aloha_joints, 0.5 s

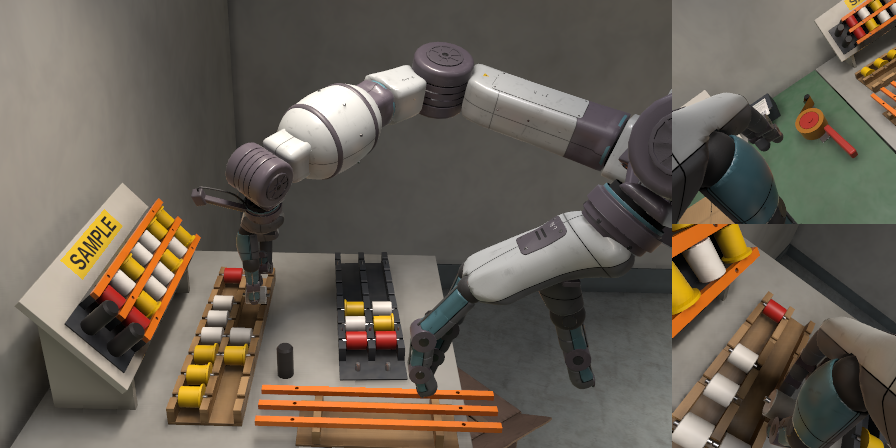R joints 140 28 -113 82 92 -94 139, 845 -154 87, 0 26 -97, 3 -97 -26, 14, tips 21 33 153, 23 81 155, 9 54 81. L joints 91 82 -16 130 88 -99 42, 520 399 334, 0 0 -100, -100 0 0, 119, tips 22 14 152, 30 -130 154, 6 -130 154. Torso joints 349. Base. Camera 654 929 726, 4 -91 -42, -100 -4 0
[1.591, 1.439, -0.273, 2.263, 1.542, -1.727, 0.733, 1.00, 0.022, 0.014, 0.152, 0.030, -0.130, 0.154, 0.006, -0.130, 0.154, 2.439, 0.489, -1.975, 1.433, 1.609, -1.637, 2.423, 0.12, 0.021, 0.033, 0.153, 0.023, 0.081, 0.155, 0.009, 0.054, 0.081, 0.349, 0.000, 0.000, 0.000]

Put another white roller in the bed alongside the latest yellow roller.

[1.590, 1.440, -0.274, 2.264, 1.542, -1.726, 0.733, 1.00, 0.022, 0.014, 0.152, 0.030, -0.130, 0.154, 0.006, -0.130, 0.154, 2.506, 0.738, -1.984, 1.785, 1.615, -1.602, 2.499, 0.00, 0.022, 0.041, 0.152, 0.024, 0.075, 0.153, 0.009, 0.055, 0.079, 0.349, 0.000, 0.000, 0.000]
